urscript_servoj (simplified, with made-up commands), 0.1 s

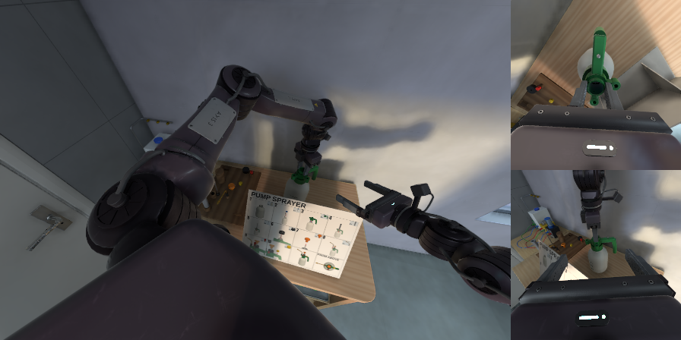R joints 96 35 -122 101 7 10 -94, 538 79 369, 25 89 -37, 96 -27 0, 110. L joints 101 33 -126 67 -64 20 -71, 595 294 250, 1 -1 -100, -29 -96 0, 33. Torso joints 938. Base. Head 48 48. Camera 107 58 807, 44 50 -75, 75 -67 0
right: servoj([1.6786, 0.6135, -2.1326, 1.7558, 0.1174, 0.1675, -1.6427])
right: rq_move(0)
left: servoj([1.7590, 0.5816, -2.1983, 1.1652, -1.1239, 0.3438, -1.2450])
left: rq_move(179)
set_torso([0.938])
set_base([0.000, 0.000, 0.0000])
set_head([0.8426, 0.8395])

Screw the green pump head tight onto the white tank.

right: servoj([1.6759, 0.6107, -2.1326, 1.7512, 0.1185, 0.1688, -1.6430])
left: servoj([1.7345, 0.5817, -2.1867, 1.1527, -1.1204, 0.3380, -1.7505])
left: rq_move(193)
set_torso([0.939])
set_base([0.000, 0.000, -0.0001])
set_head([0.8404, 0.8388])
